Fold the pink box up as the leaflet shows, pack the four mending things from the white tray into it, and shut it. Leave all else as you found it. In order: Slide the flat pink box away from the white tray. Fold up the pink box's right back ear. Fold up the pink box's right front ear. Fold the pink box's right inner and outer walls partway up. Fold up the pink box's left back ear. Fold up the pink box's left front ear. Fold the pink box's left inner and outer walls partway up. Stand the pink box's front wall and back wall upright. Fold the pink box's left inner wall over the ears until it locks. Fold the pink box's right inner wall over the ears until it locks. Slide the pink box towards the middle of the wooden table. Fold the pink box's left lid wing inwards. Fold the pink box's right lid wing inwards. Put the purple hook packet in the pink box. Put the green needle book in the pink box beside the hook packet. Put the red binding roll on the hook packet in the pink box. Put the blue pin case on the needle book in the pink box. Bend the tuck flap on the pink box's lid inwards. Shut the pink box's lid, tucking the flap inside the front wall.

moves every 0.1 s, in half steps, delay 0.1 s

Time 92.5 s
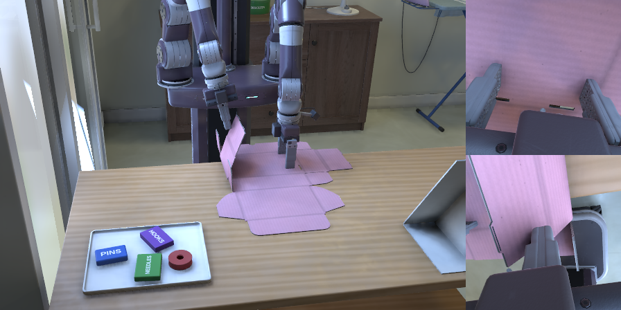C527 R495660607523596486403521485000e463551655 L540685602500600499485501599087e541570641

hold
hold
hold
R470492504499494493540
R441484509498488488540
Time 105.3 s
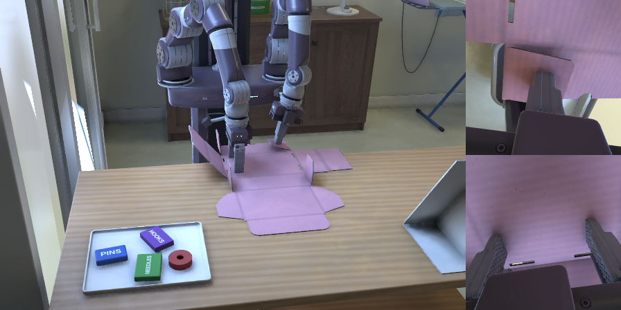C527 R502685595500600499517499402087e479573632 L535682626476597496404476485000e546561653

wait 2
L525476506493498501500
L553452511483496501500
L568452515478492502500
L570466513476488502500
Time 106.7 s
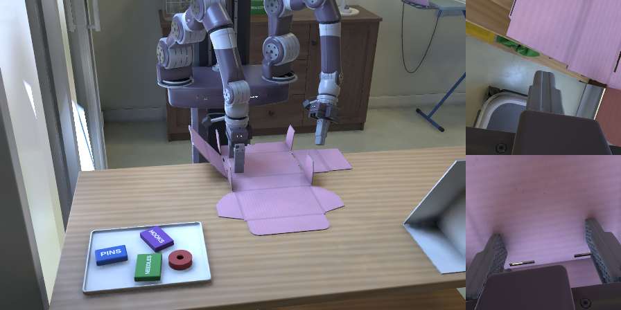C527 R502685595500600499517499402087e480573631 L573690629483581443413460470000e571576673

L511578456
L507552451499498498500
L504512466
L499478486
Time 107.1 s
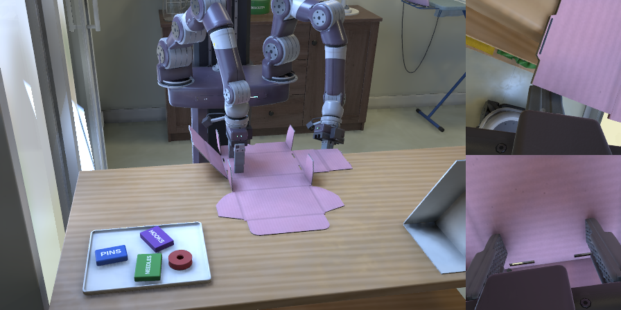C527 R502685595500600499517499402087e480573631 L575701621484580442414460469000e574587666

L495458497500500500500
L493450498501500502500
L486442498503504503500
L477434500502510506500
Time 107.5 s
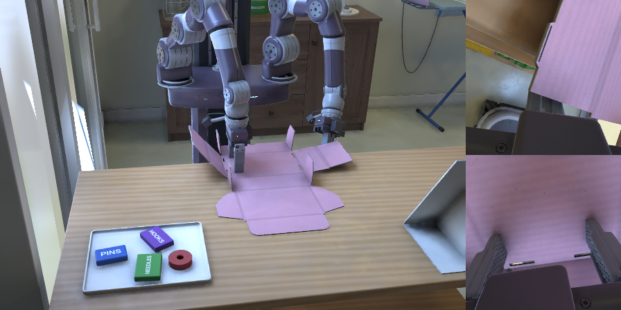C527 R502685595500600499517499401087e480573631 L574692620484580443414460469000e571581668

L463432499505518509500
L451434496508524509500
L443440492508528509500
L438444490512528508500
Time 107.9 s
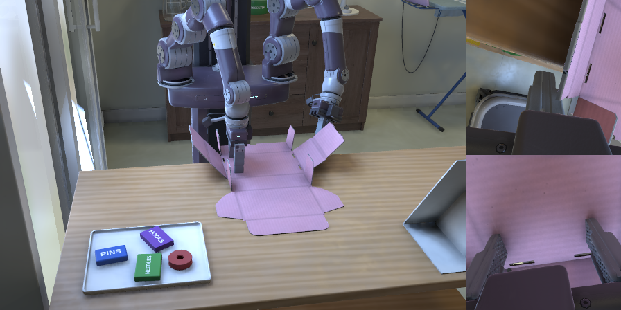C527 R502685595500600499517499401087e480573631 L566678620472581449412457479000e567568670

L443442489520522499500
L452438488527518492500
L453438484531514488500
L450446479530512483500
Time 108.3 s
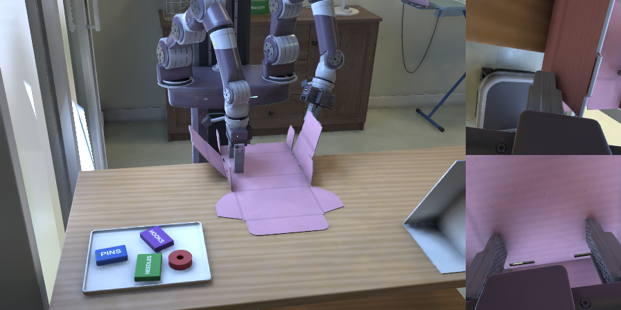C527 R502685595500600499517499401087e480573631 L555665618468589467409462486000e558557670

L439472482521506478500
L435496486511502478500
L454502491503500488500
hold
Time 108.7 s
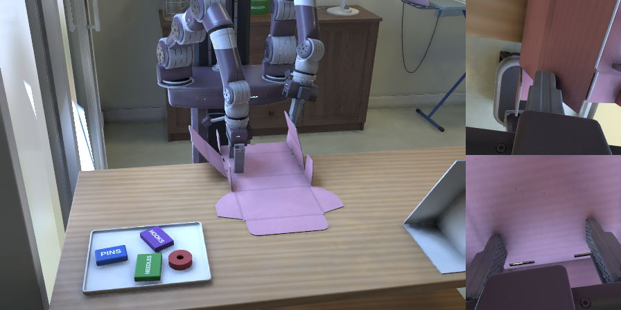C527 R502685595500600499517499401087e480573631 L543660615481596480404478485000e548551669

hold
L499500498
hold
hold
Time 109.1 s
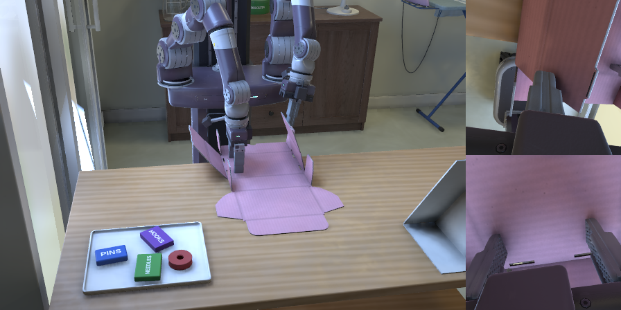C527 R502685595500600499517499401087e480573631 L542660615481596479404478485000e546551669

hold
L526494510497506505540
L550486524495512509540
L537486540494520499540
L509486549493526485540
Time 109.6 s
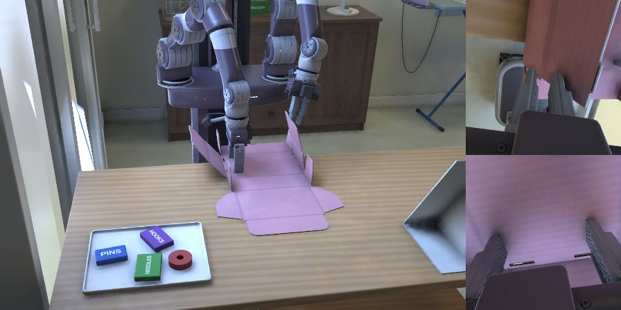C527 R502685595500600499517499401087e480573631 L548659617477595478404474489031e549551672

L493490549494530477540
L491494543494530477525
L488502527494532477500
L484508515495532478500
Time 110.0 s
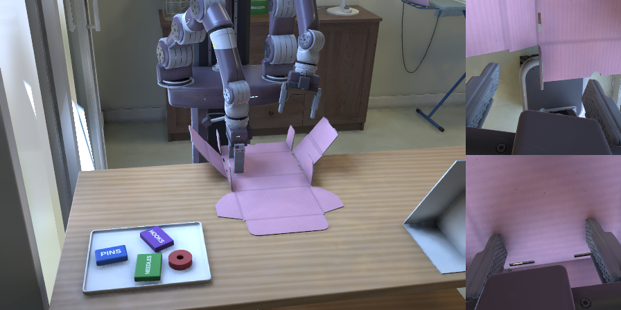C527 R502685595500600499517499401087e480573631 L549656627485596477401488511094e546547683

L481510505497532480500
L480512503495532481500
L480514503495532481500
L481514502495532481500
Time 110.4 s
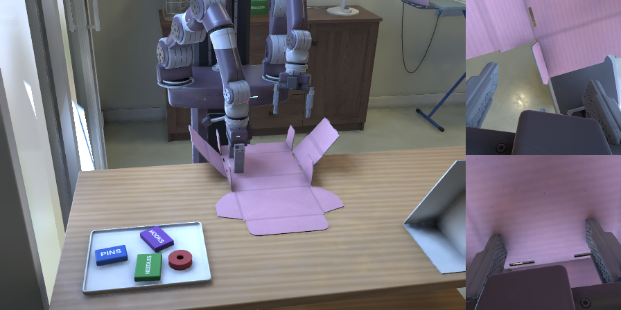C527 R502685595500600499517499401087e480573631 L545659629495597475406504534094e543547684

L481514502495532481500e488504497
Re503510495 L480512501495532481500e488510504
Re507510492 L480512501495532481500e489516512
Re507508492 L481512502495532481500e491520515
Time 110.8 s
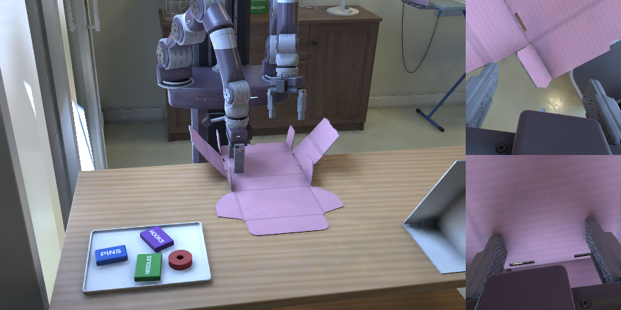C527 R502685595500600499517499401087e480573631 L541662630503596471419519555094e541548684

Re505508493 L481514502495532481500e493522516
L480514501495534481500e490518510
Re503510495 L480514501495534481500e491514502
L481512502495532481500e488508494
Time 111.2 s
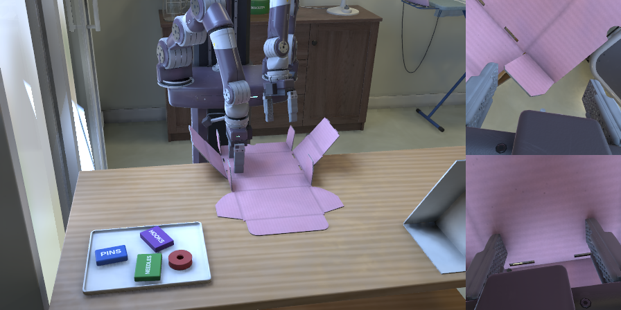C527 R502685595500600499517499401087e480573631 L537665631509594466438532572094e539552687

L481512502494532479500e485506491
L481514502494532479500e485510491
L480514501495532481500
L482512499495532481500
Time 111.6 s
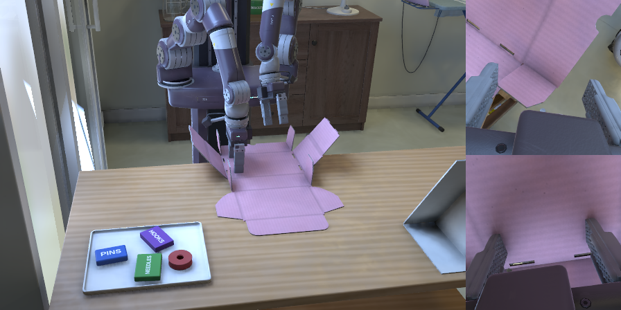C527 R502685595500600499517499401087e480573631 L533668631514590459463543582094e536554685

L483512501495532481500e483510488
L481512502496530483500e478506482
L487508500498518488500e484504487
Le495502497
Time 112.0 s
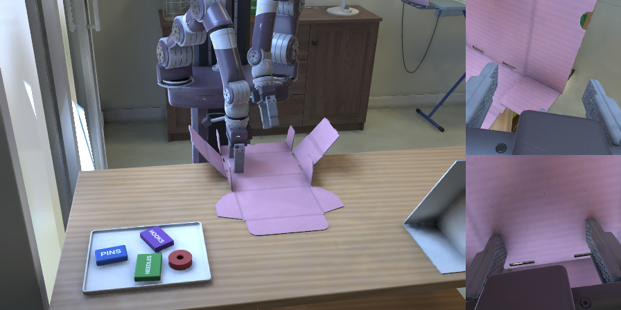C527 R502685595500600499517499401087e480573631 L529671632516586452489549586094e532557683

L499500498500502500500
hold
hold
hold
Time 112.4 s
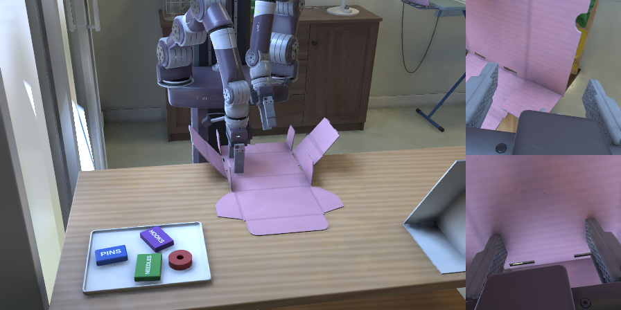C527 R502685595500600499517499401087e480573631 L528671632516586452493550586094e532557682

hold
L500500500
hold
L502500499
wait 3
L497530490e483520470
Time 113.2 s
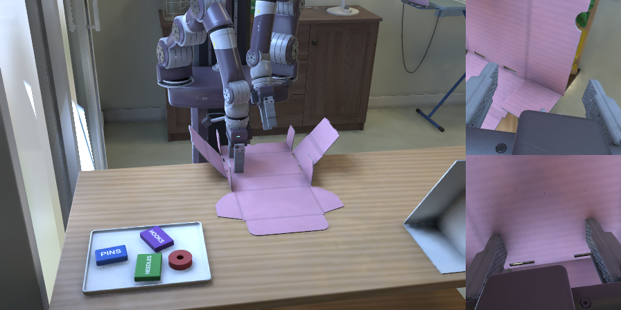C527 R502685595500600499517499401087e480573631 L528671632516586452493550586094e532557683

Re503512495 L495558481e471544444
L496564475e470548437
Re505510493 L499554473e478544441
L501540469e488534453
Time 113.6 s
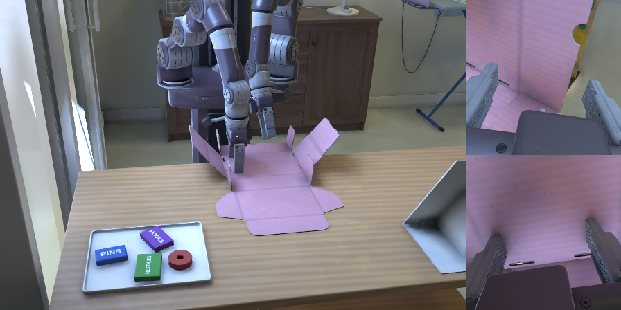C527 R502685595500600499517499401087e480573631 L528681629517586452493550586094e527564673

L504522466
L501494476500500500500
L501468489503500497500
L501452492506500495500
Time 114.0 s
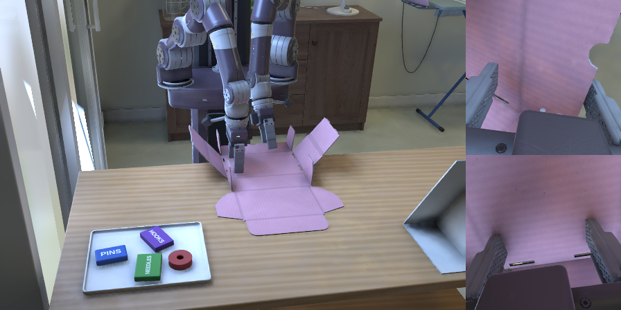C527 R502685595500600499517499401087e480573632 L528685623517586452493550587094e526568666

L500448484508498491500
L500450474512498493500
L500452464514498499500
L503458456514498502500
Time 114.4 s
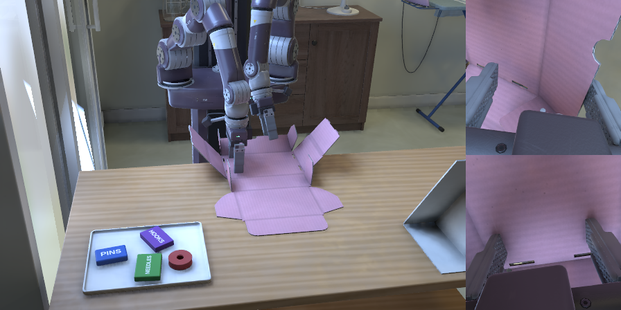C527 R502685595500600499516499401087e480573631 L529675620521589459494543590094e527559666

L503466449512498503500
L503476443508498504500
L502486442507500505500
L501508460505500506500
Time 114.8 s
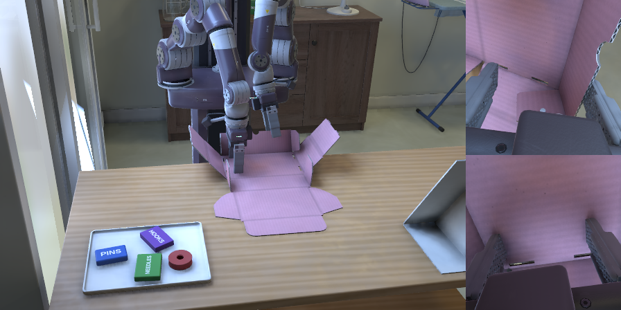C527 R502685595500600499516499401087e480573631 L530668611520593469492533594094e529554662

L501530482505498506500
L502538493513498510500
L503536495520498515500
L503534495522498518500
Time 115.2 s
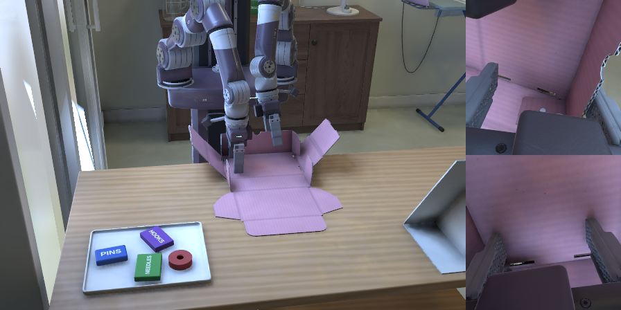C527 R502685595501600499516499401087e480573631 L531673607516596477489525596094e530558655

L502532496524498517500
L499536498524500517500
L497536497520500515500
L499532496510500510500
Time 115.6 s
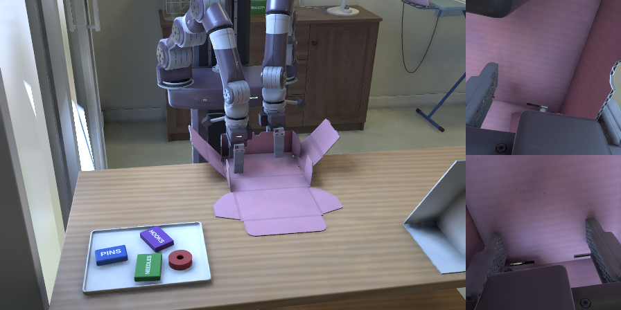C527 R502685595500600499516499401087e480573631 L531680607504600495486506599094e534564646

L499526498
L500522500
L500520500
L500516500
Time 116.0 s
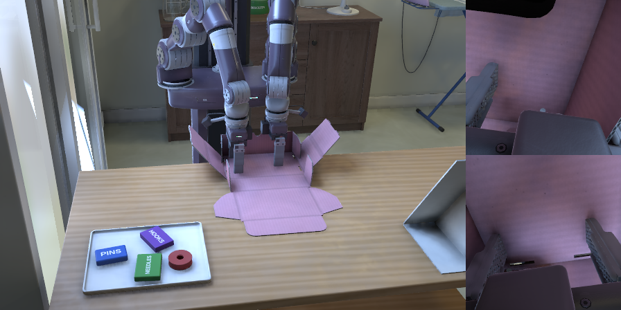C527 R502685595500600499516499401087e480573631 L531685606500600499486501599094e535568642

hold
hold
R502492499501500502500 L500518500
R506470488501502502506 L500520500
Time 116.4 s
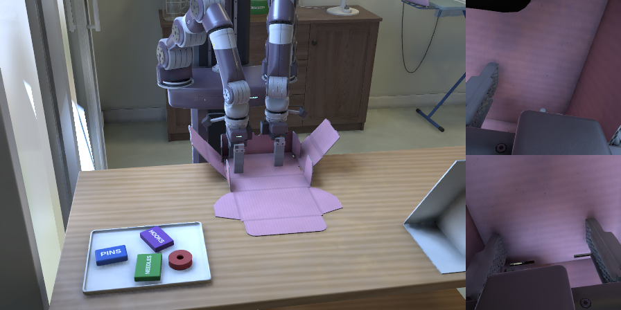C527 R502685595500600499516499401087e480573631 L531686606500600497486503599094e535568642

R509460457497502500500 L500524500
R509468428496500498500 L500526500
R508480411496500498500
R509488406494500499500
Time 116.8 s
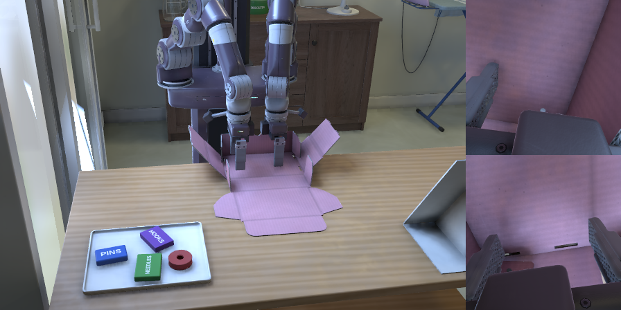C527 R503679587500600498515498401093e479573631 L531686606501600495486505599094e535568642

R509496406
R508502411497500500500
R505504442497500500500
R502504478
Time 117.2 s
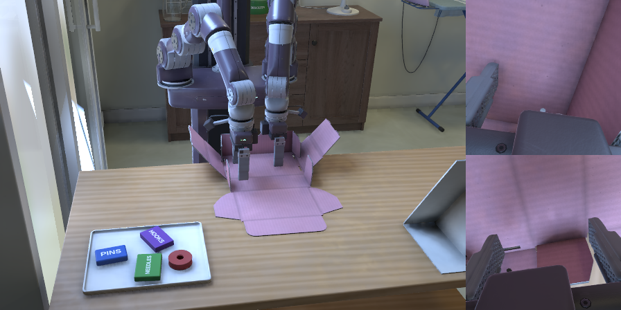C527 R505677568501600496514496401093e479583622 L531686606501600495486505599094e535568642

hold
hold
hold
hold
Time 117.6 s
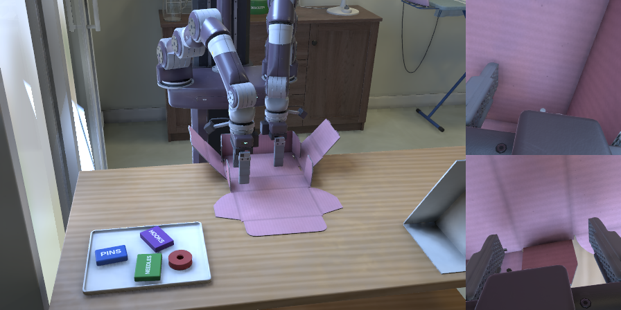C527 R505677566501600495515495401093e479585621 L531686606501600495486505599094e535568642

hold
R501502494
hold
hold
hold
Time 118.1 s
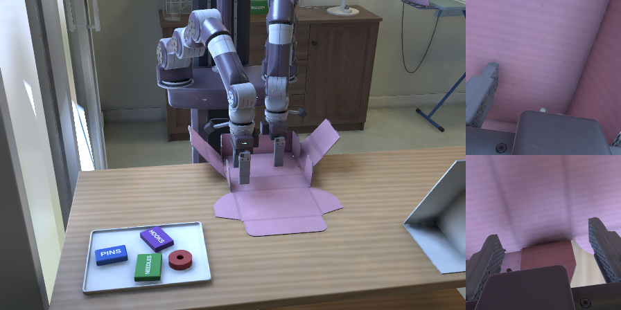C527 R505677565501600495515495401093e479585621 L531686606501600495486505599094e535568642

R475506494500502500500
R454510494
R456510499500502500500
R470508511500502500500
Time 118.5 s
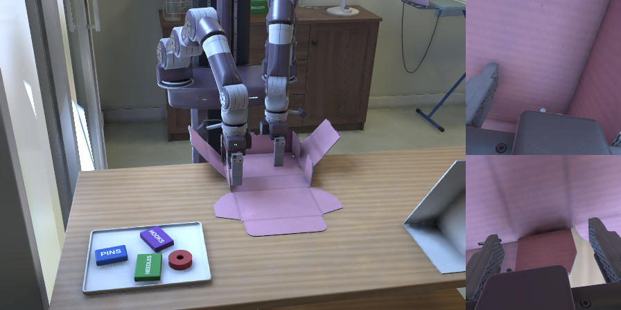C527 R499678565501600494514494401093e476584621 L531686606501600495486505599094e535568642

R485498517
R494486518
R498474520
R497468525
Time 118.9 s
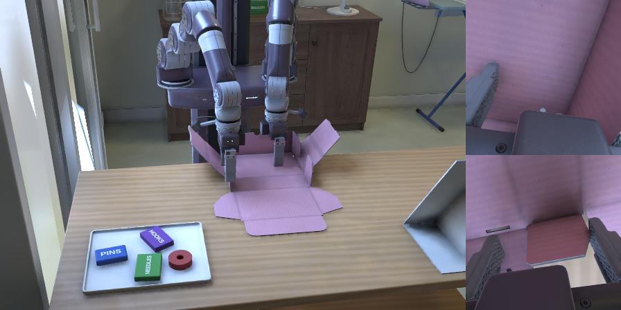C527 R496677568501600494513494401094e474580623 L531686606501600495486505599094e535568642

R496468534503500500500
R496470539504500502500
R497474544508500501500
R496480547511500501500
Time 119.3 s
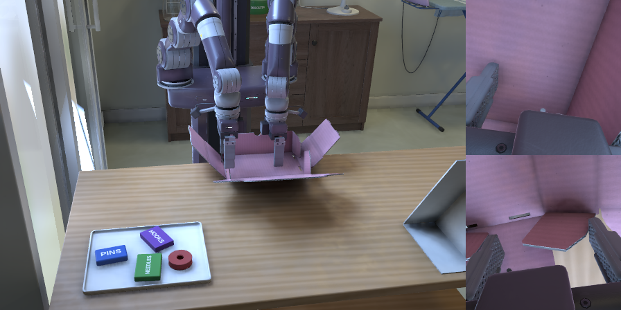C527 R495669576501600495513494401094e472572628 L531686606501600495486505599093e535568642

R496488549512500503500
R496494549512500503500
R496502552512500503500
R496510549511500501500
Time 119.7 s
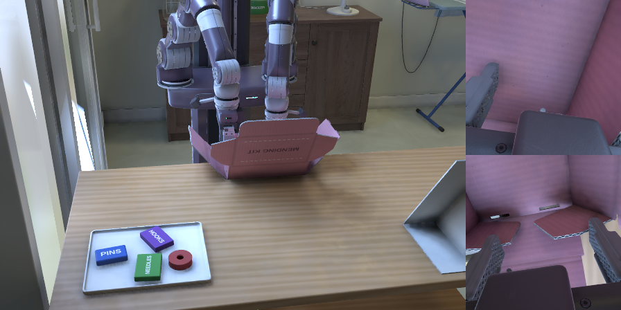C527 R494666586500600501513501401094e472567633 L531686606501600495486505599094e535568642

R497514531511500501500
R499516511
R501516502
R504518502506500501487
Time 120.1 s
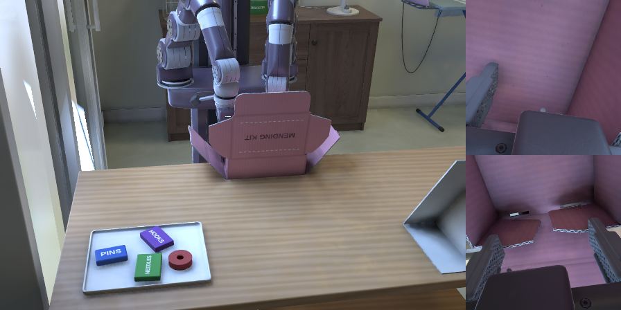C527 R494667591499600504513504401093e472565635 L531686606501600494486506599094e535568642

R506520501
R504520499506500501488
R504518499503498500500
R504518499499498498495
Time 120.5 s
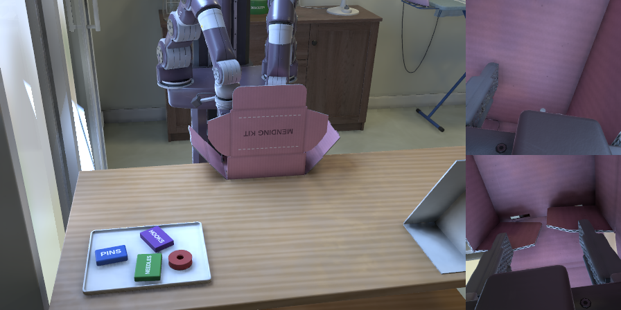C527 R494668592499600504512504401073e472566635 L531686606501600494486506599093e535568642

R503520500497500500500
R503520500497500500494
hold
R501518504
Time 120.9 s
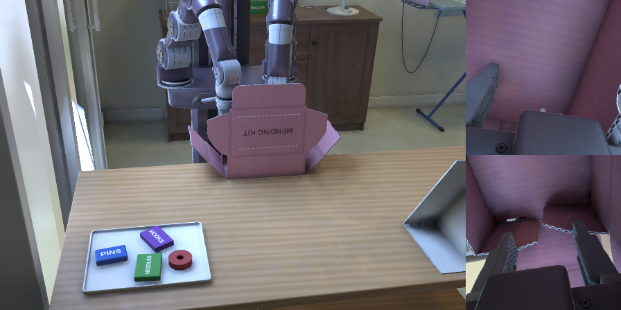C527 R495669591500600500513500401062e472565636 L531686606501600495486505599093e535568642

hold
hold
L500496503
L501464504
L503428503501496502500
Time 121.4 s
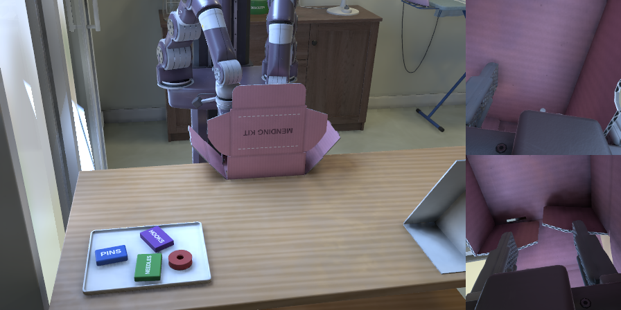C527 R495669591499600501513501401061e472565636 L531685606500600497486503599094e535568642

L505408503490492500500
L516406500484486500500
L527416499482480499500
L538440503484472503500
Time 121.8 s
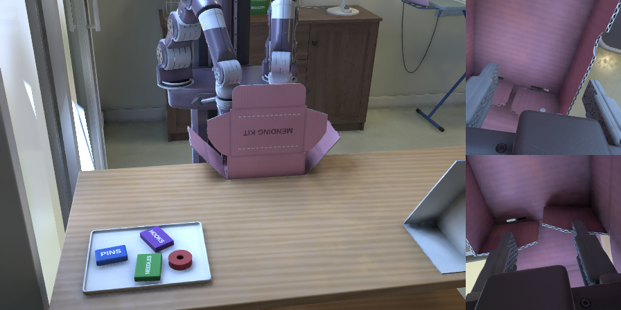C527 R495669591500600501513501401061e472565636 L533666606500599488478511597094e537557655

L545462505489466506464
L548474505492464509500
L548476502493462508500
L549478504492462506500
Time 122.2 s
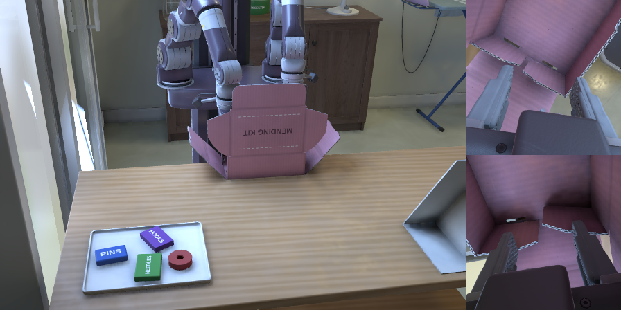C527 R495669591500600501513501401061e472565636 L543657607499598480454518587058e542551666

L549480504492464506500
L548486502495464507500
L548492500498462507500
L550496498499462508500
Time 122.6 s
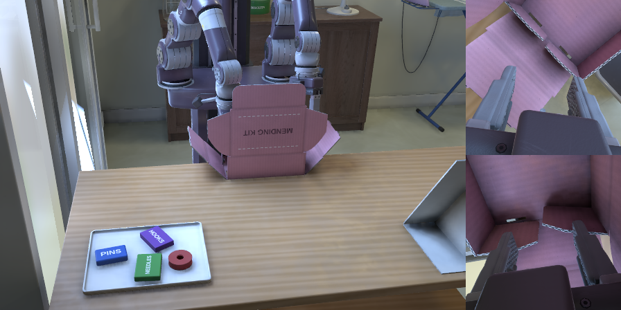C527 R495669591499600501513501401061e472565636 L554653607500597475431518570058e546549670

L550498498501462507500
L550500498501462507500
L550500498499462506500
L550498498499464506500
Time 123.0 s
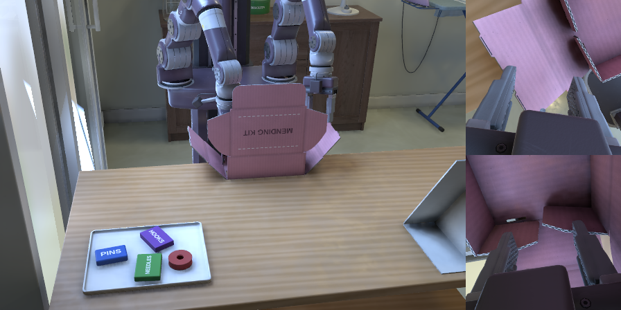C527 R495669591499600501513501401061e472565636 L565653607500597475413512547058e550550670

L548498500501464507500
L548500500501462507500
L550500498499462506500
L550498498498462507500
